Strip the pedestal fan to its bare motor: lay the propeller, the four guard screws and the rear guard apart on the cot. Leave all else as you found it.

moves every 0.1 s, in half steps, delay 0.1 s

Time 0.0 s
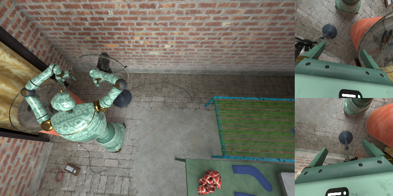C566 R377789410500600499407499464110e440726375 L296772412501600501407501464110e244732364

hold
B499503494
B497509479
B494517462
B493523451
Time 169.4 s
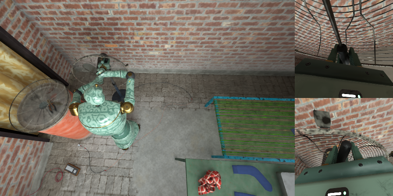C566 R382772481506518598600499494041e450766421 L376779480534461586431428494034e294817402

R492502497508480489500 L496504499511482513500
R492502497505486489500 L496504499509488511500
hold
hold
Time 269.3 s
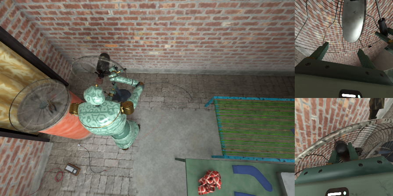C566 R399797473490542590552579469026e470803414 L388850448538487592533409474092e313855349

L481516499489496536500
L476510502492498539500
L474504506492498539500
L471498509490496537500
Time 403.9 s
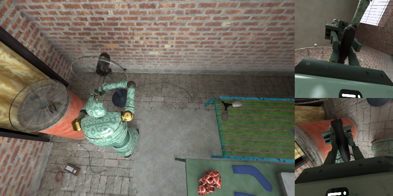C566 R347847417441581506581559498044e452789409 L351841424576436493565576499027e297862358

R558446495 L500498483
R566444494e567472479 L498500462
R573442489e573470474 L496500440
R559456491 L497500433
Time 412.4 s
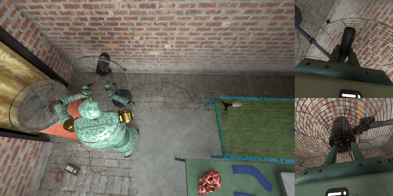C566 R362838461473498596501600503044e441837375 L298852451480548585469414540027e271785359

R485502517 L476472502491502526500e502470507
R483500517 L485478514494504518500
R483500517 L496484526497506508500
R481498519 L501488536499508502500
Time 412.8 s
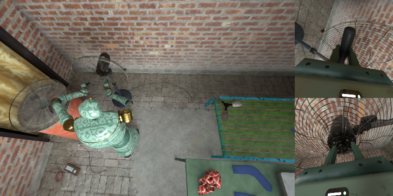C566 R359839464474497596501600503044e437836376 L294847453474549583483413546027e271781360

R480500517 L505492538500510500500
R480500517 L505490538502510501500e510512507
R479498519 L505490538500510500500
R479498519 L505492538500508500500
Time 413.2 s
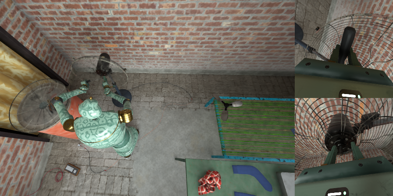C566 R354839469474497596500600503044e429831378 L295845462479549585488413547027e275781363

R481498516 L506490536500508500500
R489500509 L505492521
hold
hold
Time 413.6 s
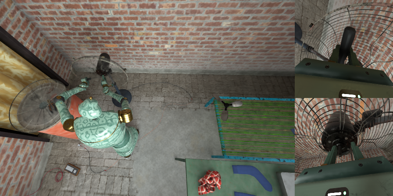C566 R351839472474497596500600503044e425829379 L295844468483549585490413548027e277781365

R501498498 L501498498
hold
hold
hold
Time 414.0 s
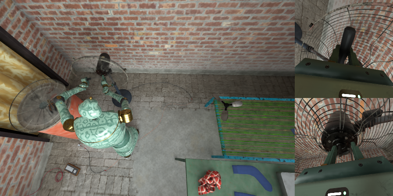C566 R351839472474497596500600503044e425829379 L295844468483549585490413548027e277781365

hold
L501498498502502501500
L502504501501500496500
L504514505501498488500
L509516509502498484500
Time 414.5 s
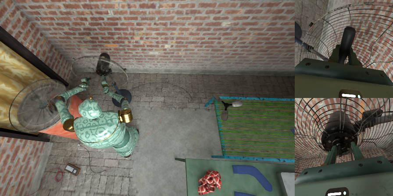C566 R351839472474497596500600503044e425829379 L296846469485549586487413548027e278782365

L507512510501500486500
L504506508500500493500
L502500504
hold
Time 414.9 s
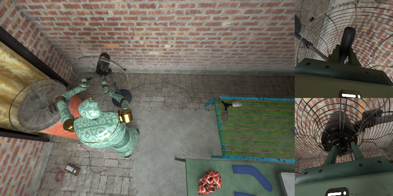C566 R351839472474497596500600503044e425829379 L297848471488550586481414547027e279785366

hold
L501498498
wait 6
L500496500
L498494503
L495494506
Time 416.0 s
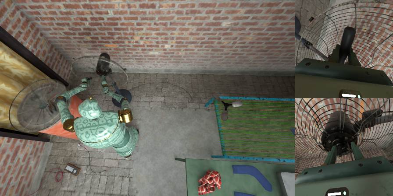C566 R351839472474497596500600503044e425829379 L297847471488550586481414547027e279784366

L495496506
L496498505
L496498505501498498500
L498498506
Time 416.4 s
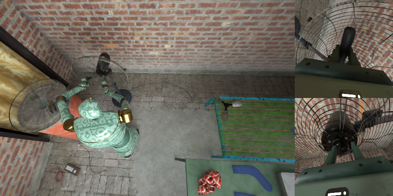C566 R351839472474497596500600503044e425829379 L296847473489550586482414548027e280784367

L499496509
L500496507
L500494507
hold
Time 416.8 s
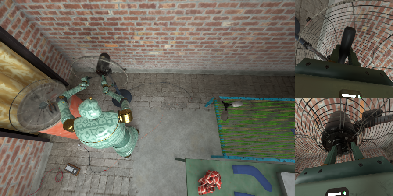C566 R351839472474497596501600503044e425829379 L295847474489550586483414548027e280784367

hold
hold
L503498500
L507500498
hold
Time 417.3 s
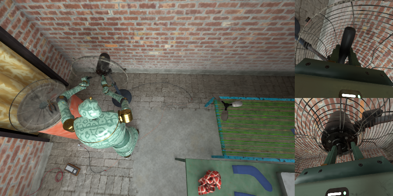C566 R351839472474497596501600503044e425829379 L296847474488550586483414548027e281784367

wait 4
L502496501
L503500500501496496500
L504516501499496487500
L509532501499496477500
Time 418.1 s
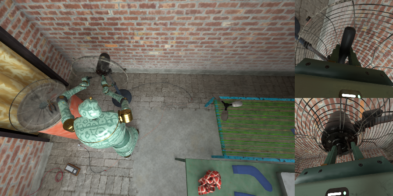C566 R351839472474497596501600503044e425829379 L296848474489550586481414548027e281786367

L509540501499496474500
L512542501499496474500
L514544501498496472500
L517550500497498470500
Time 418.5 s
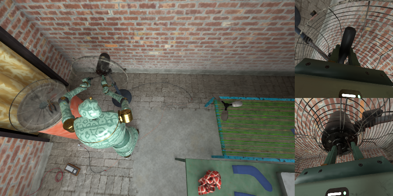C566 R351839472474497596500600503044e425829379 L298855474495551586470417547027e282792367

L520550500496500472500
L521544498494500474500
L516528499496500482500
hold
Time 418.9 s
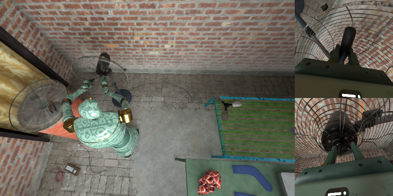C566 R351839472474497596501600503044e425829379 L301864474505552585455425548027e285800366

L504502498
hold
hold
L511516498498500489500
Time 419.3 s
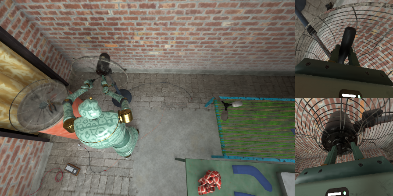C566 R351839472474497596500600503044e425829379 L301865474507552585454426549027e285801366

L520530500497500480500
L524536500496500478500
L524532500498500479500
L526530499499498477500
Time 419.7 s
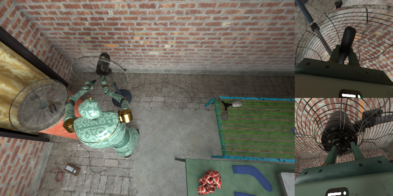C566 R351839472474497596501600503044e425829379 L306873475515551584444434550027e290808366

L527530500499498477500
L526528499498498479500
L526526499497498480500
L516514499498498486500
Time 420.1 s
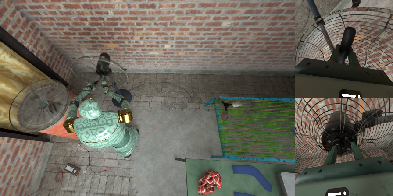C566 R351839472474497596501600503044e425829379 L311879474522549584435443551027e296814366

hold
L500498500
hold
hold
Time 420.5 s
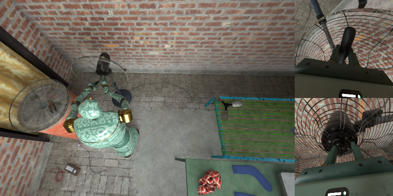C566 R351839472474497596500600503044e425829379 L312880474524549584434445551027e300815367

R500500483 L499500487
R498500466 L496498478499498502500
R495498462 L478478479501498513500
R489498467e500512493 L462456487501500523500
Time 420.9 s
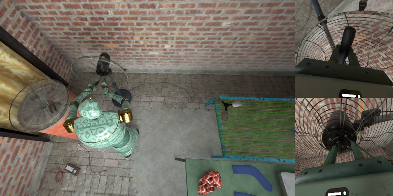C566 R350839467474497596501600503044e427832377 L310878471521550584435443550027e292814363

R479498478e488502496 L451444492502500531500
R471498486 L446438493501500536500
R465498490 L445434494500498537500
R463498493 L444434496502498538500e468428504
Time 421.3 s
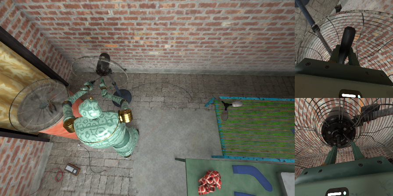C566 R344839463474497596501600503044e422831376 L299865470507552585451428549027e280802362

R464498499 L444434496502498538500e473434503
R466498502 L444432496502498538500
R474500508 L445434497500498537500
R481498519 L448436500501498536500
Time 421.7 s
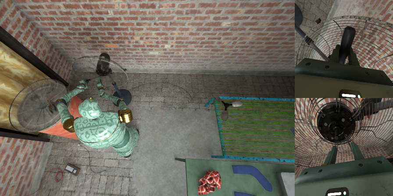C566 R337839464474497597501600503044e414827376 L287851469491551585473416547027e274788362

R492498529 L468456506501498523500
R496498532 L486480512500500510500
R499498522 L497492510
L501496506502500501500
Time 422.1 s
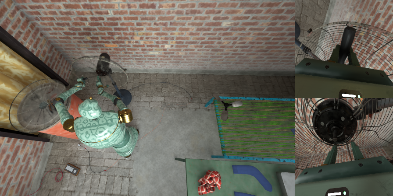C566 R336839470474497596500600503044e408821377 L283846471485550585482414547027e274784362

R501498498 L501496498
hold
L501498498
hold
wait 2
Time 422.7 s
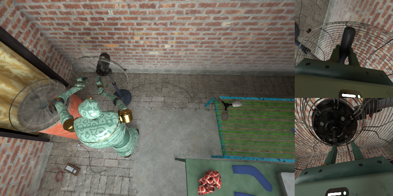C566 R336839470474497596500600503044e408821377 L283846471485549586482413547027e274785362

L498502499
L498506499
L497504500
L496502502
L498500503
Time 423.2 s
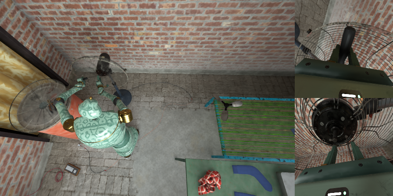C566 R336839470474497596500600503044e408821377 L282847471485549586482413547027e275786363

L499498504
L499496504
L500496503
L502496501
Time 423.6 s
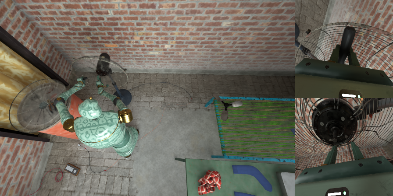C566 R336839470474497596500600503044e408821377 L282847472485549586482413547027e276786363

L500494500
L500494500
hold
hold
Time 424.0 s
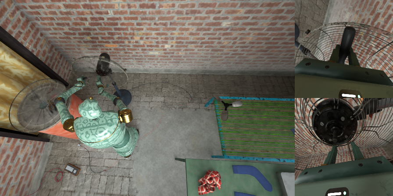C566 R336839470474497596500600503044e408821377 L282846473485549586483413547027e276785363

L502496501
L502498504501500496500
L503514502500500490500
L504530501500498480500
L507536500499498477500
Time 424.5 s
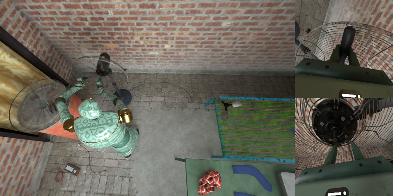C566 R336839470474497596500600503044e408821377 L282850473489551586478415548027e277788364

L507534500499498477500
L510536500499498477500
L513542499498498476500
L516546499496498475500
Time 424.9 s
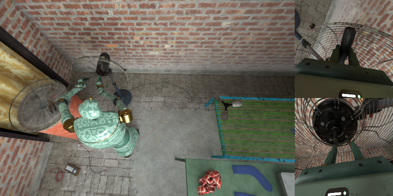C566 R336839470474497596500600503044e408821377 L284857474497551586466419547027e279795364

L518544499496498475500
L518542499496498475500
L521540498496500475500
L521538498496500478500
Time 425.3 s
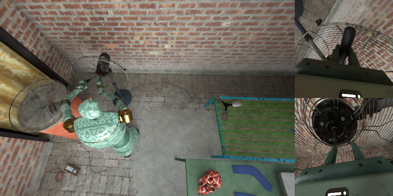C566 R336839470474497596500600503044e408821377 L287866474506552585453426548027e283802364

L523534499496500478500
L523534499496500478500
L524530500498498479500
L524530500497498480500
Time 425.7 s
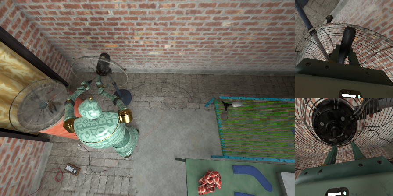C566 R336839470474497596500600503044e408821377 L292874474515551584442436550027e290808366

L524526500499498482500
L514514501498498489500
hold
hold
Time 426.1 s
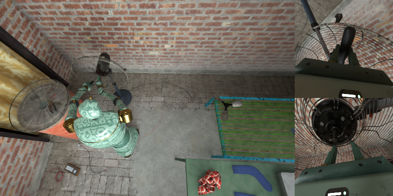C566 R336839470474497596500600503044e408821377 L295878474520551584437441551027e297812367

hold
R501500478500500500482 L498496486
R503500458500502500500 L493488473499496502500
R516498457499508504500 L476470468499494514500
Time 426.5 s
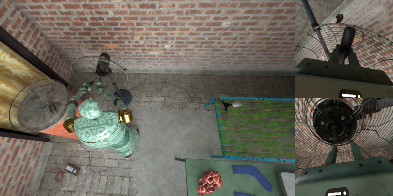C566 R336839466474498597501600503026e411825376 L295877471518551584436441550027e289810364

R531494471498516506500 L462452467498492526500
R549494486496526509500 L456442473498490533500
R562494496495532511500 L454438474499490536500e446458473
R566492498495532511500 L452436475499490536500
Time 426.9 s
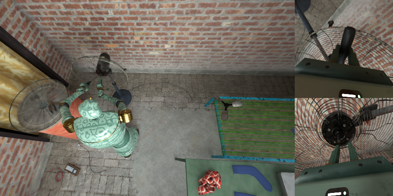C566 R344838462488499599496600500026e413830373 L287867466503554584445430547027e276805358

R562486500496532509500 L450436474499488536500
R534470508500522500500 L450438474497488538500
R505452516504510491500 L450436474496488536500
R489448529508502486500 L450434471497486535500
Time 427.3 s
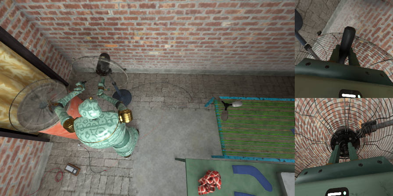C566 R353834463506501600493600499026e413832370 L276853460481553583462418544027e268796353

R485456538507498488500 L453434466495486531500
R490472545 L456434458488482513500
R497488545501498506500 L459434451479478495500
R502496528501496546500 L462434443475476484500
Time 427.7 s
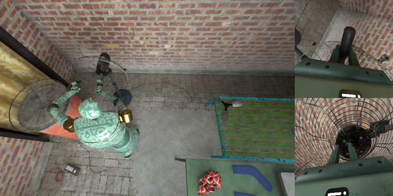C566 R351826473506497600498600503026e407822376 L266838451463557574467418547027e261785346

R501500508502496588500 L465432440473476483500e478442472
R501500498506496608500 L466432438475476484500e483448475
R501498498506496611500 L466430438475474484500e488454479
R500500497505494612500 L469430438473474483500e491456479
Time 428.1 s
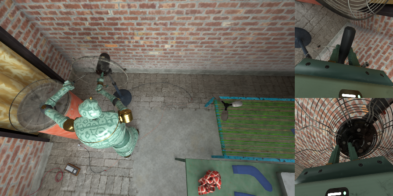C566 R351826474506497600440580506026e406822376 L259825439460572557452430553027e257777342

R500500497503494611500 L469430438473474483500
R501498498505496612500e496500495 L467430436475474484500
R501498498505496602500 L466432438475474484500
R500498500503496564500 L463444436476474482500
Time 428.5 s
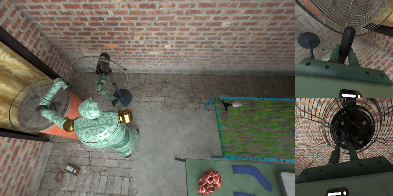C566 R351826474505497600401509506026e405823374 L252811426461585535434448554027e255768337

R500500500501498523500 L457460434479474482500
R501498498499500504500 L448482432486470482500
L439502431493468483500
L435518430497466483500
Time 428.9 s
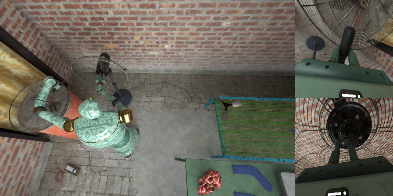C566 R351826474505497600401489505026e405824373 L240805410470594515416466543027e253764330

L433526429499466482500
L433532429497468483500
L430532429497468483500
L432530431497468483500
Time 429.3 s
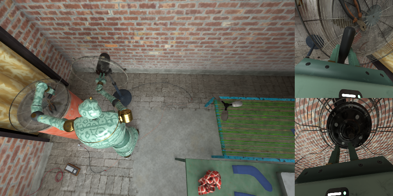C566 R351826474505497600401490505026e405824373 L225812395480598508405479521027e250768320

L432530431499468482500
L432530431499466482500
L432530431497466483500
R500500500 L433528432497468483500
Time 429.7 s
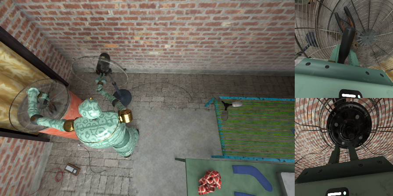C566 R351826474505497600401490505026e405824373 L210819380493600503400493497027e248771315

L438526435498472486500
L462516460499482492500
R501498498 L488504486
hold
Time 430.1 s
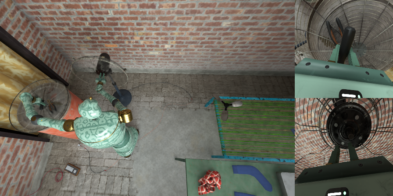C566 R351826474505497600401490505026e405823374 L201823371501600501402501483027e248773316

hold
hold
hold
R506500512500500500493
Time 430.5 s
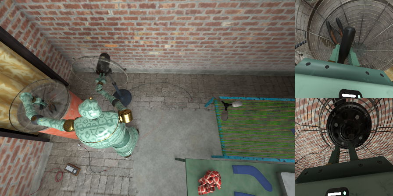C566 R351826474505497600401490505026e405823374 L201823371500600501401500483027e248773316

R510500524
R508498526
R503498520
hold
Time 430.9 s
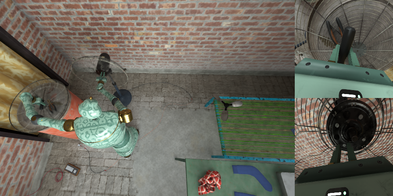C566 R353826479505497600401490505019e404819377 L201823371500600501401500483027e248773316

hold
hold
hold
R502498504
R501498506
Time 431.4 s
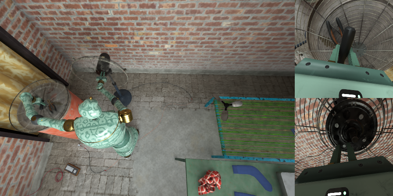C566 R353826480505497600401490505019e404818377 L201823371500600501401500483027e248773316

R499498504
L501498498
hold
hold
R501500506
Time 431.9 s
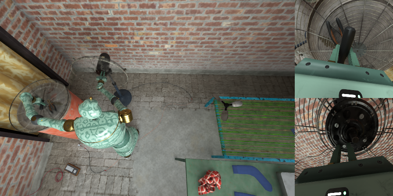C566 R353826480505497600401490505020e403817377 L201823371500600501401500483027e248773316

R501500508
hold
hold
hold
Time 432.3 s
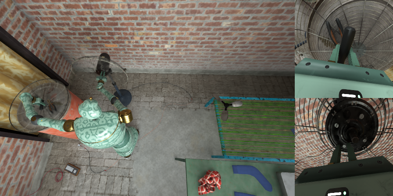C566 R353826480505497600401490505020e403817377 L202823371500600501401500483027e248773316

R500500503500500500480
R500500500
hold
hold
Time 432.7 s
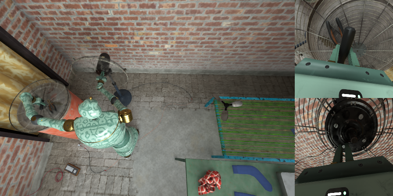C566 R352826480505497600401490505009e403817377 L201823371500600501401500483027e248773316

hold
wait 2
R503500500499502454500
R503500500497502406500
R503500500497504389500
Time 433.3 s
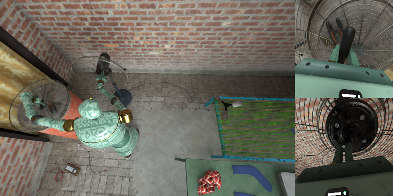C566 R352826480505497600400503505009e403817377 L201823371500600501401500483027e248773316

R504500501497506389500
R504500501495506388500
R506498499494506389500
R506498499497506389500
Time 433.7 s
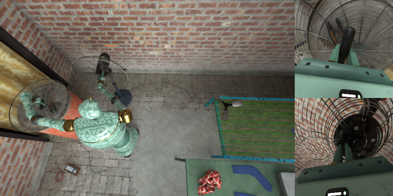C566 R352826480505497600444582505009e404817378 L201823371500600501401500483027e248773316

R506498499497504389500
R506496499497506389500
R506496499498506387500
R506494499498506387500
